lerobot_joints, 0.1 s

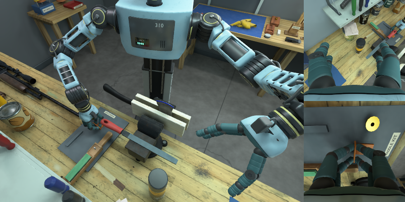R joints 30 56 -50 111 -119 80 65, 420 -228 38, 5 13 -99, -93 36 0, 0, tips 19 -5 130, 19 9 131, -19 6 130, -19 -8 130. L joints 73 44 -33 68 -87 90 -132, 623 263 388, 36 -65 -67, -87 -49 0, 112, tips 19 66 131, 19 -66 131, -19 -66 131, -19 66 131. Torso joints 794. Base. Camera 782 142 753, -62 -13 -77, -20 98 0
{"right_j1.pos": 30.4, "right_j2.pos": 56.2, "right_j3.pos": -50.3, "right_j4.pos": 111.0, "right_j5.pos": -118.6, "right_j6.pos": 80.1, "right_j7.pos": 64.9, "right_grip.pos": 0, "right_thumb_x.pos": 18.5, "right_thumb_y.pos": -5.4, "right_thumb_z.pos": 130.2, "right_index_x.pos": 18.6, "right_index_y.pos": 8.8, "right_index_z.pos": 130.6, "right_middle_x.pos": -18.6, "right_middle_y.pos": 6.4, "right_middle_z.pos": 130.5, "right_ring_x.pos": -18.6, "right_ring_y.pos": -7.9, "right_ring_z.pos": 130.2, "left_j1.pos": 72.6, "left_j2.pos": 43.8, "left_j3.pos": -33.2, "left_j4.pos": 67.6, "left_j5.pos": -86.8, "left_j6.pos": 90.0, "left_j7.pos": -132.1, "left_grip.pos": 100, "left_thumb_x.pos": 18.6, "left_thumb_y.pos": 66.1, "left_thumb_z.pos": 131.1, "left_index_x.pos": 18.6, "left_index_y.pos": -66.1, "left_index_z.pos": 131.0, "left_middle_x.pos": -18.6, "left_middle_y.pos": -66.1, "left_middle_z.pos": 131.0, "left_ring_x.pos": -18.6, "left_ring_y.pos": 66.1, "left_ring_z.pos": 131.0, "t1.pos": 794.2, "forward.pos": 0.0, "left.pos": 0.0, "turn_left.pos": 0.0}

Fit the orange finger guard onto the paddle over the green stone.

{"right_j1.pos": 31.6, "right_j2.pos": 57.0, "right_j3.pos": -49.3, "right_j4.pos": 112.6, "right_j5.pos": -117.0, "right_j6.pos": 82.1, "right_j7.pos": 65.5, "right_grip.pos": 0, "right_thumb_x.pos": 18.5, "right_thumb_y.pos": 8.6, "right_thumb_z.pos": 122.5, "right_index_x.pos": 18.6, "right_index_y.pos": -13.8, "right_index_z.pos": 117.6, "right_middle_x.pos": -18.6, "right_middle_y.pos": -15.2, "right_middle_z.pos": 117.5, "right_ring_x.pos": -18.6, "right_ring_y.pos": 12.9, "right_ring_z.pos": 118.3, "left_j1.pos": 72.6, "left_j2.pos": 43.8, "left_j3.pos": -33.2, "left_j4.pos": 67.6, "left_j5.pos": -86.8, "left_j6.pos": 89.9, "left_j7.pos": -132.1, "left_grip.pos": 100, "left_thumb_x.pos": 18.6, "left_thumb_y.pos": 66.1, "left_thumb_z.pos": 131.0, "left_index_x.pos": 18.6, "left_index_y.pos": -66.2, "left_index_z.pos": 131.0, "left_middle_x.pos": -18.6, "left_middle_y.pos": -66.2, "left_middle_z.pos": 131.0, "left_ring_x.pos": -18.6, "left_ring_y.pos": 66.2, "left_ring_z.pos": 131.0, "t1.pos": 794.3, "forward.pos": -0.1, "left.pos": 0.1, "turn_left.pos": 0.0}
